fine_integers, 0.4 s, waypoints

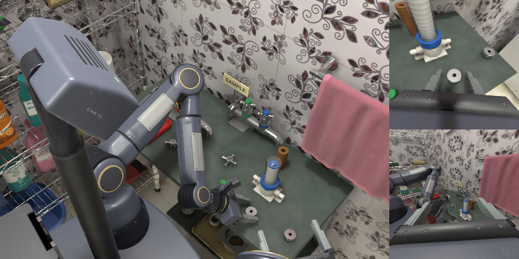R 310 -210 293, 45 89 -7, 89 -44 5, 110. L 403 -16 28, 71 -29 -65, -38 -93 0, 54. Base. Camera -113 -440 1123, 39 53 -75, 80 -60 0
30983,-20989,29329,-15907,-10431,-15333,11000,40285,-1573,2817,26656,-5247,12325,5380,0,0,0

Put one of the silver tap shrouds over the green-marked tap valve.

30958,-20979,29337,-15900,-10444,-15343,11000,40508,-1648,2148,26647,-5255,12317,3080,-11,10,1
